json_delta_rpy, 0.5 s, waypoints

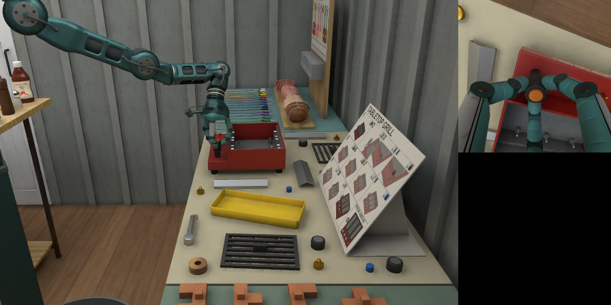R 576 -146 111, 0 0 -100, 74 68 0, 22, tips 0 -18 152, 17 10 152, -17 10 152. Base. Camera -117 -1259 627, 51 77 -39, 82 -57 -3

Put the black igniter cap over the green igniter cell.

{"arm": {"position": {"x": 1.9, "y": 1.5, "z": -0.8}, "rotation": {"roll": 0.3, "pitch": -0.1, "yaw": 8.1}, "grip": 0.21, "thumb": {"thumb_x": 0.0, "thumb_y": -5.1, "thumb_z": 0.4}, "index": {"index_x": 4.6, "index_y": 2.9, "index_z": 0.2}, "middle": {"middle_x": -4.5, "middle_y": 2.8, "middle_z": 0.3}}}
